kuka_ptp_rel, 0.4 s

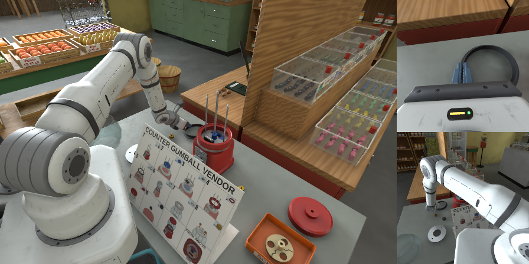R joints -54 74 86 52 -35 -21, 545 503 21, 72 23 -66, 31 -95 0, 3. Torso joints 599. Base. Camera 191 -361 722, 34 70 -63, 91 -42 2

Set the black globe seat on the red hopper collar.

PTP_REL {A1 -0.07, A2 -1.95, A3 1.67, A4 0.37, A5 0.13, A6 -0.38}
GRIP(0.5)
